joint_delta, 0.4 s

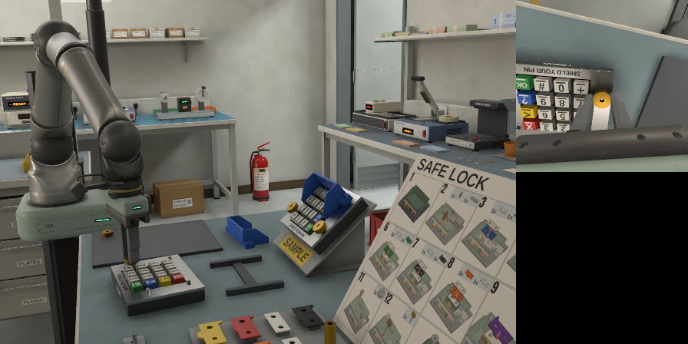R joints -11 40 8 88 -7 52 94, 598 163 53, 0 0 -100, -96 -29 0, 24. Torso joints 500. Base. Camera 1634 119 428, -94 28 -21, 29 96 -3

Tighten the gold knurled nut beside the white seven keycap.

R416499376500601498978488 B500500500
